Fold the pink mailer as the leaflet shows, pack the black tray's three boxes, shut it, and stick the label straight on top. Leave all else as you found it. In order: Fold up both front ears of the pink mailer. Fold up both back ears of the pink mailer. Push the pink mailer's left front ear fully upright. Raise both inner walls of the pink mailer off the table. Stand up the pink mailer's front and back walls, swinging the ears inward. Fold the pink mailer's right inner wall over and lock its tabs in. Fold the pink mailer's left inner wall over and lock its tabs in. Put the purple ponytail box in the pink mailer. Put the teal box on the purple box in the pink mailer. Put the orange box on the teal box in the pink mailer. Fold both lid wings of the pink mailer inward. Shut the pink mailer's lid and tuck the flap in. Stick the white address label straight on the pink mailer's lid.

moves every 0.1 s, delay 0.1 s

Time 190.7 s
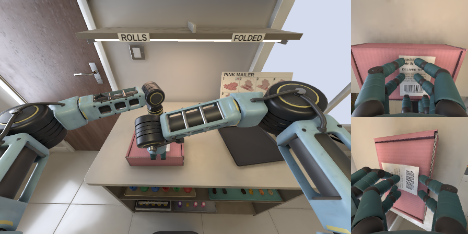C541 R482603324499590544501544410036t519474631i519526631m481526631r481474631e557539302 L479607343500600503600500501018t519517631i519483631m481483631r481517631e415551300 E500541

R503498498 L500506500
R518492487504500500500 L502500500m500498500
R536486477508500500500 L505494499
R553481477 L513494498e510493503
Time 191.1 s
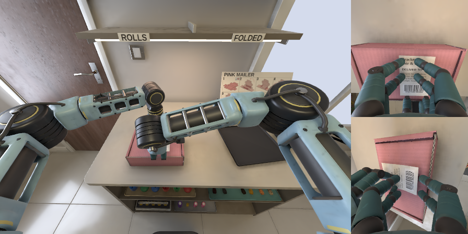C541 R485602321499589546501546411036t519474631i519526631m481526631r481474631e562537301 L479607343500600503600500501018t519517631i519483631m481483631r481518631e416550300 E500541

R563479484 L520496496m500501500r500501501e515495505
R569479496498501499500 L518503496t500499500i500501500m500501500r500498500
R570481506493501499500 L511508497t500498499i500502499r500497499
R570484513489501499500 L503503497r500497499
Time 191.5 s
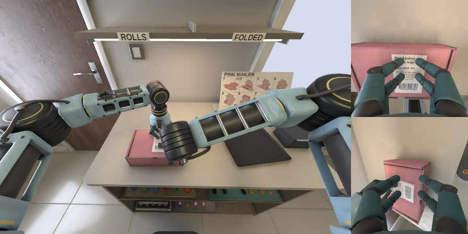C541 R504595317499587549501549413036t519474631i519526631m481526631r481474631e582534295 L484607342500600503600500501021t519518632i519481632m481482631r481519632e419550301 E500541

R569485518487500499500 L498495495
R569485520487500499500 L494494488
R565485519488500499500 L491496482
R547488513491500500500 L491504483
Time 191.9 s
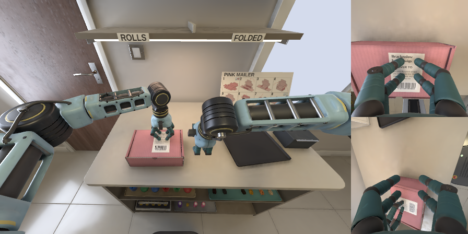C541 R526591322499593537501537407036t519474631i519526631m481526631r481474631e603537282 L483606340500600503600500501018t519517631i519482631m481483631r481517631e416549299 E500541

R527493507 L494508489
L497503493
L501495491
R500500500500501499500 L506493479
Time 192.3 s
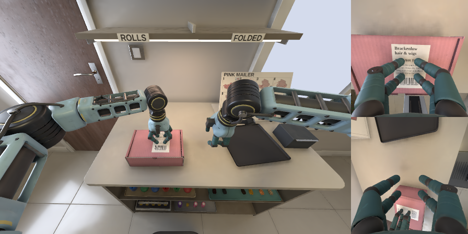C541 R536589325499595531501531405036t519474631i519526631m481526631r481474631e607539279 L482608336500600503600500501018t519517631i519483631m481483631r481517631e414550299 E500541

L510496469
L508504472
L504509482
L500503492
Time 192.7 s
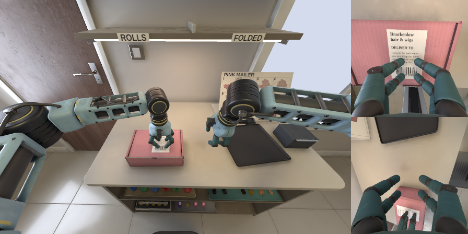C541 R536589325500595531501531405036t519474631i519526631m481526631r481474631e607539279 L484607328500600503600500501018t519517631i519483631m481483631r481517631e413550299 E500541

L496494497e496496498
L487492499e490494495
Re500497499 L481496499
L482505499
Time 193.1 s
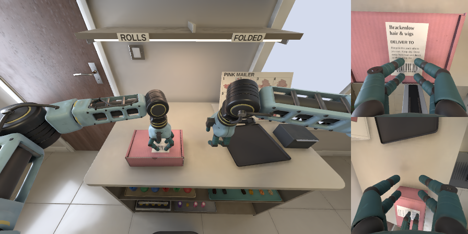C541 R536589325500595531501531405036t519474631i519526631m481526631r481474631e606538279 L482606327500600503600500501018t519517631i519483631m481483631r481517631e410549297 E500541

L489509499
L495503499
L497490499
L488473501499500500500
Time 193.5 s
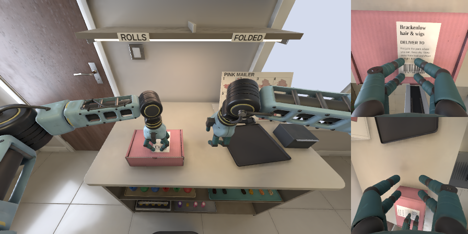C541 R536589325500595531501531405036t519474631i519526631m481526631r481474631e607537279 L479607327500600502600500501018t519517631i519483631m481483631r481517631e408549296 E500541

L475461502498500500500
L460459502
R499499498 L449464502498500500500
L441472501
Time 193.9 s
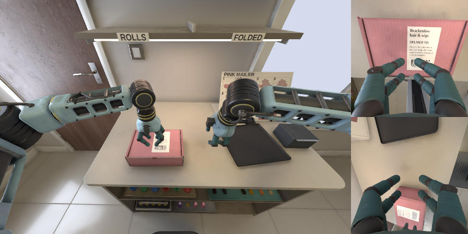C541 R536589325500595531501531405036t519474631i519526631m481526631r481474631e606538279 L470596328500600501600500501018t519517631i519483631m481483631r481517631e401545291 E500541

L437479501e464496470
L438483501e466498469
L442486500e471498470
L457491500
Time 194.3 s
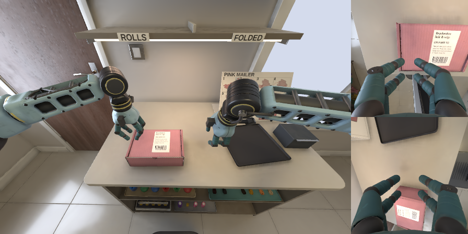C541 R536589325500595531501531405036t519474631i519526631m481526631r481474631e607538279 L451589329501600500600499501018t519517631i519483631m481483631r481517631e389545281 E500541

L473495499
L488497499
hold
hold
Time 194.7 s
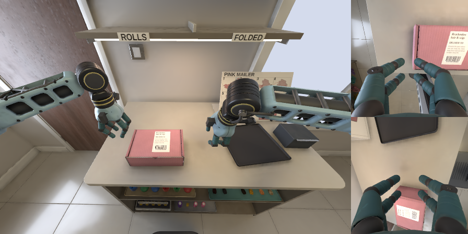C541 R536588325500595531501531405036t519474631i519526631m481526631r481474631e607537279 L442587329500600500600500501018t519517631i519483631m481483631r481517631e386545278 E500541

hold
hold
hold
hold
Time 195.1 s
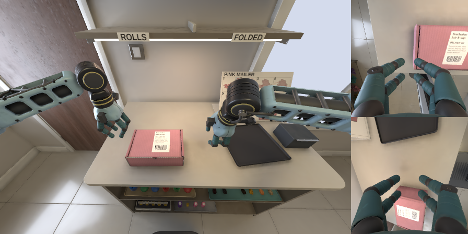C541 R536588325500595531501531405036t519474631i519526631m481526631r481474631e607537279 L442587329500600500600500501018t519517631i519483631m481483631r481517631e386545278 E500541

R500499499 L501500499
hold
hold
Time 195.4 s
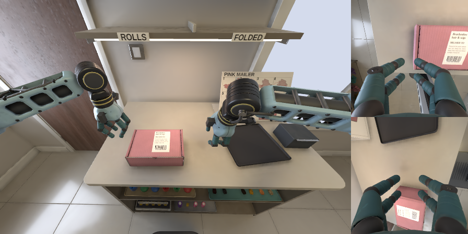C541 R536588325500595531501531405036t519474631i519526631m481526631r481474631e607537279 L442587329500600500600500501018t519517631i519483631m481483631r481517631e386545278 E500541

hold
hold
hold
hold
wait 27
done
